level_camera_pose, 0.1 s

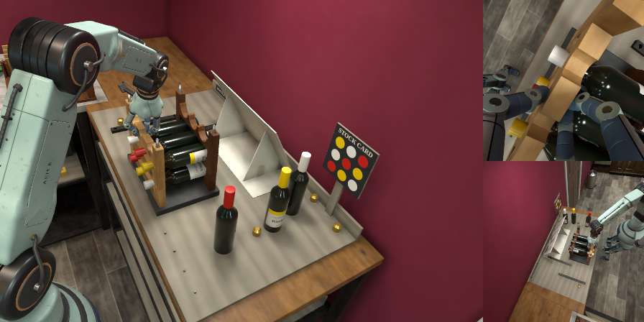R -229 654 871, -15 98 15, 85 5 52, 11, tips 0 -26 146, 5 6 146, -5 6 146. Base. Camera 868, 7 65 76, 99 -11 0
R443663468485598515585505552011t500500500i500500500m500500500 B500500500

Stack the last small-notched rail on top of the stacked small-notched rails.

R443663468485598515585505552005t500499500i501500500m499500500
